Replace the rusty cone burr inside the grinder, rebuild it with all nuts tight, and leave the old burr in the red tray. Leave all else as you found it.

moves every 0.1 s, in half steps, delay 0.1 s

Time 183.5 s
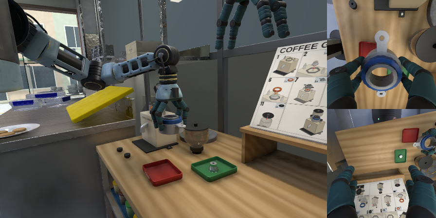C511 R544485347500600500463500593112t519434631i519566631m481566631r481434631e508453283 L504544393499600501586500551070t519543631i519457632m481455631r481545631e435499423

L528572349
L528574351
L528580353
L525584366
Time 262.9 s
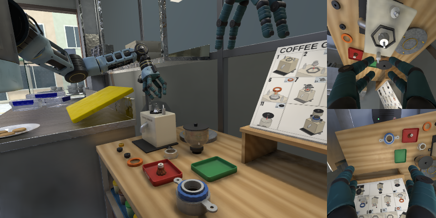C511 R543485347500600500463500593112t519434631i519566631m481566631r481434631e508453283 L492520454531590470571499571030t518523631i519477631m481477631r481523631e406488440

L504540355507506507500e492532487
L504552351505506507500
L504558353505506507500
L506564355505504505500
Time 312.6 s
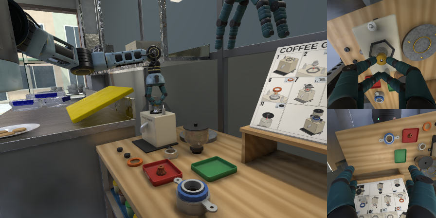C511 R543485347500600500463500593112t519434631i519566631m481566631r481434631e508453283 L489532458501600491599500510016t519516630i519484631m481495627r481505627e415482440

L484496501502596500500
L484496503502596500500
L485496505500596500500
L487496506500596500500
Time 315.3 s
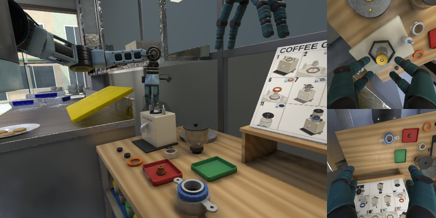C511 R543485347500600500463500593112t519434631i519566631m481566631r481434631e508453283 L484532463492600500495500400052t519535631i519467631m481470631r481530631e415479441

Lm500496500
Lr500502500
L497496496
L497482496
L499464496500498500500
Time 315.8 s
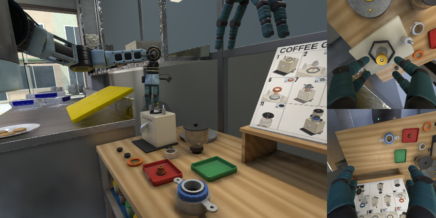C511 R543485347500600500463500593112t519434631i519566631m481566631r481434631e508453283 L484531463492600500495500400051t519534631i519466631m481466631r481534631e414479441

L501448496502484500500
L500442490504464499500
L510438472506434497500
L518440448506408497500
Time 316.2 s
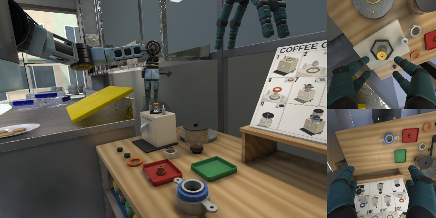C511 R543485347500600500463500593112t519434631i519566631m481566631r481434631e508453283 L484522462492600500514502401051t519534631i519466631m481466631r481534631e415477441

L527452431506398497500
L529470420506402499500
L534494411506398497500
L539516402506390497500
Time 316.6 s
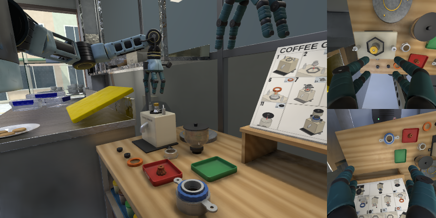C511 R543485347500600500463500593112t519434631i519566631m481566631r481434631e508453283 L490516449494600500568504427051t519534631i519466631m481466631r481534631e418477440

L539536402506386497500
L535550407504390497500
L528554422504404497500
L522550440502418498500
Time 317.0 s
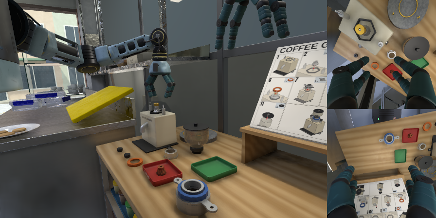C511 R544485347500600500463500593112t519434631i519566631m481566631r481434631e508453283 L497524433495600500599505484051t519534631i519466631m481466631r481534631e424483437

L518556452503414495500
L517572453503398495500
L515594455503384495500
L514610459501376496500
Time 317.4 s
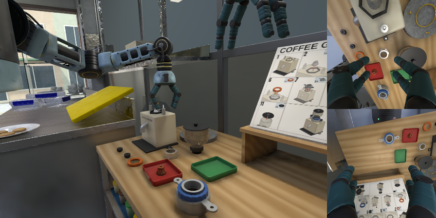C511 R543485347500600500463500593112t519434631i519566631m481566631r481434631e508453283 L500536425497600500591502542051t519534631i519466631m481466631r481534631e426489434

L511622468501376496500
L506628477501380496500
L502610488501402496500
L499584494501430496500
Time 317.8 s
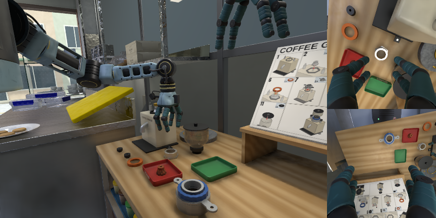C511 R544485347500600500463500593112t519434631i519566631m481566631r481434631e508453283 L502555421499600500548501588052t519534631i519466631m481466631r481534631e426499429

L499548496502460498500
hold
L498504498
hold
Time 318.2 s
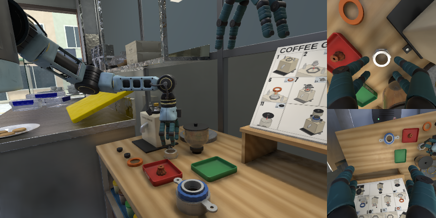C511 R543485347500600500463500593112t519434631i519566631m481566631r481434631e508453283 L502564421500600500525500597052t519534631i519466631m481466631r481534631e426501427

hold
hold
L500522498
L500544498
L498560498
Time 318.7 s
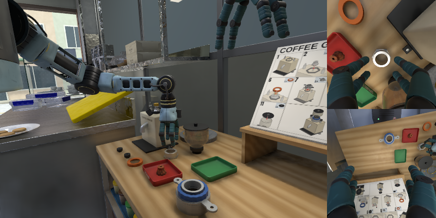C511 R543485347500600500463500593112t519434631i519566631m481566631r481434631e508453283 L502567421500600500525500597052t519534631i519466631m481466631r481534631e426502427

L498558500
L498540500
hold
L498504498
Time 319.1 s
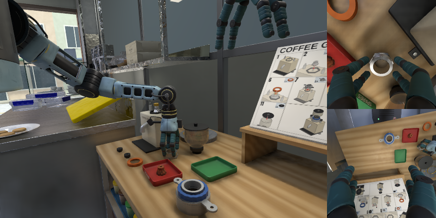C511 R544485347500600500463500593112t519434631i519566631m481566631r481434631e508453283 L502575421499600500525500597052t519534631i519466631m481466631r481534631e427504424

L498500498500500498500
L498498498
hold
Lt500494500i500506500m500506500r500494500
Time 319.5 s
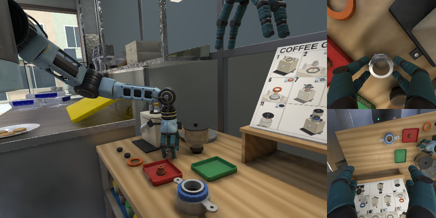C511 R543485347500600500463500593112t519434631i519566631m481566631r481434631e508453283 L502575421500600500525500597052t519534631i519466631m481466631r481534631e427504425

Lt500488500i500512500m500512500r500488500
Lt500488500i500512500m500512500r500488500
Lt500489500i500511500m500512500r500488500
Lt500498499i500504499m500503499r500497499
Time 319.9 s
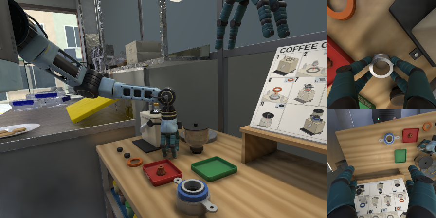C511 R543485347500600500463500593112t519434631i519566631m481566631r481434631e508453283 L502575421500600500525500597035t519525632i519474632m481474632r481525632e427504425

Lt499493497i500512496m500511496r500490496
L498496498t499492496i500514495m500513495r500488495
L498478498500502500500i500513496m500512496r500488496
L500452498500504500500
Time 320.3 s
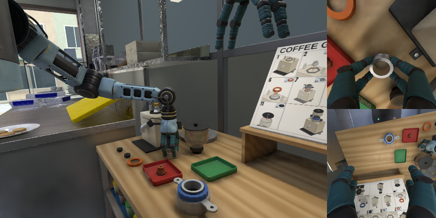C511 R544485347500600500463500593112t519434631i519566631m481566631r481434631e508453283 L502575421500600500525500597034t519525631i519475631m481475631r481525631e427504425

L500414498500510500500t500492498i500513496m500512497
L498380500500518500500
L495356507500524500500t500491498i500515496m500514496r500486496
L494344511500528500500t500489497i500517495m500516495r500484495
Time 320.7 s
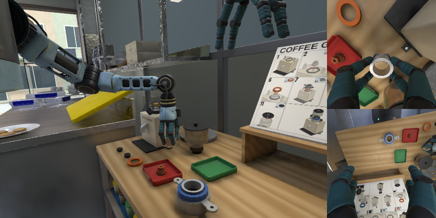C511 R544485347500600500463500593112t519434631i519566631m481566631r481434631e508453283 L502557422501600500534500594034t519525630i519475631m481475631r481525631e425499430

L493342519500532500500i500518494m500517495r500483495
L490344528500536502500
L483350545500542502500
L476360565500546502500
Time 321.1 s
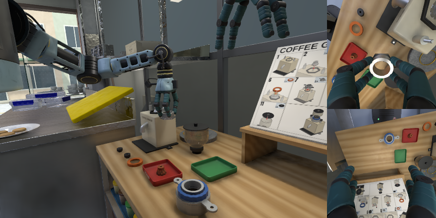C511 R544485347500600500463500593112t519434631i519566631m481566631r481434631e508453283 L500527428501600500556500583033t519525630i519475631m481475631r481524631e425489435

L470378588500544500500e484434527
L463402609500540500500e474428529
L456438629500538502500e467442524
L453474635500538500500e470464517
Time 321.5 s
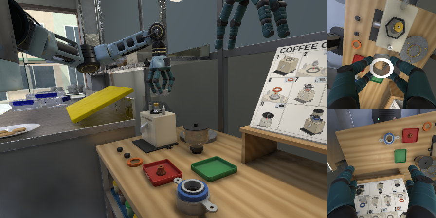C511 R543485347500600500463500593112t519434631i519566631m481566631r481434631e508453283 L495513445500600500573500569033t519525630i519475631m481475631r481524631e420477440

L460520616502536500500e475488510
L468556590502534500500
L482576552502524500500
L489580522
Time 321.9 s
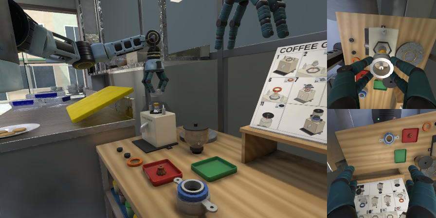C511 R543485347500600500463500593112t519434631i519566631m481566631r481434631e508454283 L489520462500600499585500553033t519525630i519475631m481475631r481524631e416477441

L496570503
L497558496
L497534496502500500500
L497516496
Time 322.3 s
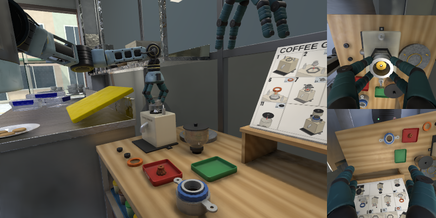C511 R544485347500600500463500593112t519434631i519566631m481566631r481434631e508454283 L488531463500600499586500551033t519525630i519475631m481475631r481524631e415480441

hold
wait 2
L499498496
L499502496500498500500
L499516494
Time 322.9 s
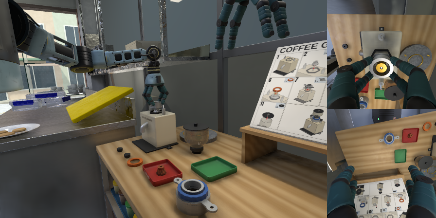C511 R543485347500600500463500593112t519434631i519566631m481566631r481434631e508453283 L488532463500600500586500551033t519525630i519475631m481475631r481524631e415480441

L499526496
L497530496
L497524496
L497514496
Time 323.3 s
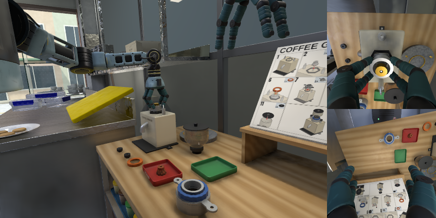C511 R543485347500600500463500593112t519434631i519566631m481566631r481434631e508453283 L489537463500600500586500552033t519524630i519475631m481475631r481524631e415482440

L497506496
hold
hold
hold
